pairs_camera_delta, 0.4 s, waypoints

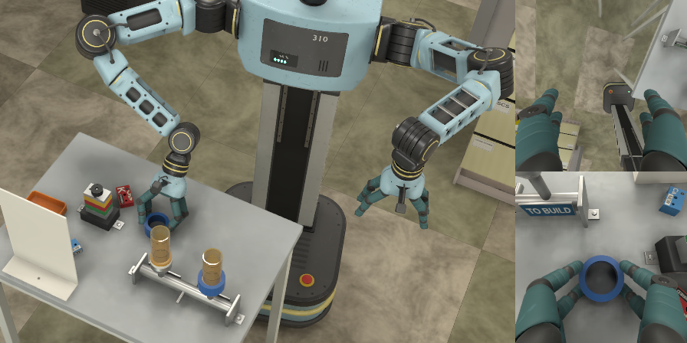R -238 122 2051, -31 90 29, -90 -38 23, 47, tips 19 -31 131, 19 32 131, -19 32 131, -19 -30 131. L 275 79 1747, -7 62 78, -98 -19 7, 112, tips 19 66 131, 19 -66 131, -19 -66 131, -19 66 131. Base. Camera 1720, 7 -62 -78

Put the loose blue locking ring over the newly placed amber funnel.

R: position x=+1 y=-3 z=-7 rotation rx=+0.0 ry=-0.2 rz=-0.2 grip=-15 thumb thumb_x=+0 thumb_y=+8 thumb_z=-2 index index_x=+0 index_y=-13 index_z=-3 middle middle_x=+0 middle_y=-13 middle_z=-3 ring ring_x=+0 ring_y=+13 ring_z=-3 | L: position x=+0 y=+0 z=+0 | base forward=+0 left=+0 turn_left=+0.0
